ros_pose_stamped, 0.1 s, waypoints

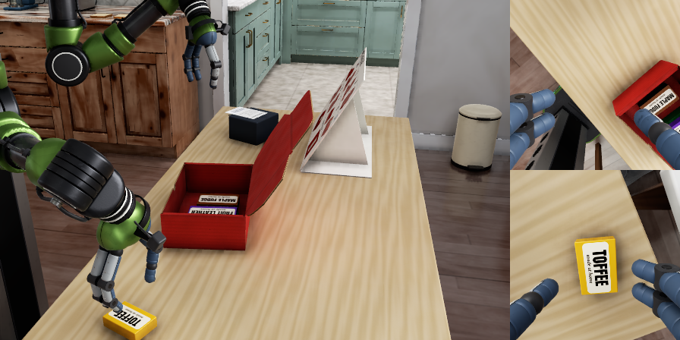R 343 -375 81, 0 0 -100, -51 -86 0, 65, tips 0 -42 145, 12 41 147, -12 41 147. L 382 240 263, 0 1 -100, 64 -77 0, 70, tips 0 44 145, 12 -43 147, -12 -43 147. Base. Camera 573 -1066 600, -4 91 -41, 100 5 0
right_pose: {position: {x: 0.3434, y: -0.3754, z: 0.0815}, orientation: {x: 0.964, y: -0.266, z: 0.000, w: 0.000}}
right_gripper: {position: 0.0652}
right_thumb: {thumb_x: 0.0000, thumb_y: -0.0416, thumb_z: 0.1452}
right_index: {index_x: 0.0115, index_y: 0.0407, index_z: 0.1466}
right_middle: {middle_x: -0.0115, middle_y: 0.0407, middle_z: 0.1467}
left_pose: {position: {x: 0.3818, y: 0.2400, z: 0.2632}, orientation: {x: -0.940, y: -0.341, z: -0.001, w: 0.003}}
left_gripper: {position: 0.0703}
left_thumb: {thumb_x: 0.0000, thumb_y: 0.0441, thumb_z: 0.1452}
left_index: {index_x: 0.0115, index_y: -0.0433, index_z: 0.1465}
left_middle: {middle_x: -0.0115, middle_y: -0.0434, middle_z: 0.1465}
base: {forward: 0.0000, left: 0.0000, turn_left: 0.000}

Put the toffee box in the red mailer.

right_pose: {position: {x: 0.3409, y: -0.3771, z: 0.0747}, orientation: {x: 0.965, y: -0.264, z: -0.001, w: -0.002}}
right_gripper: {position: 0.0653}
right_thumb: {thumb_x: 0.0000, thumb_y: -0.0413, thumb_z: 0.1452}
right_index: {index_x: 0.0115, index_y: 0.0410, index_z: 0.1466}
right_middle: {middle_x: -0.0115, middle_y: 0.0410, middle_z: 0.1468}
left_pose: {position: {x: 0.3832, y: 0.2395, z: 0.2629}, orientation: {x: -0.942, y: -0.335, z: 0.000, w: 0.003}}
left_gripper: {position: 0.0706}
left_thumb: {thumb_x: 0.0000, thumb_y: 0.0449, thumb_z: 0.1452}
left_index: {index_x: 0.0115, index_y: -0.0437, index_z: 0.1466}
left_middle: {middle_x: -0.0115, middle_y: -0.0437, middle_z: 0.1465}
base: {forward: -0.0004, left: -0.0001, turn_left: 0.000}
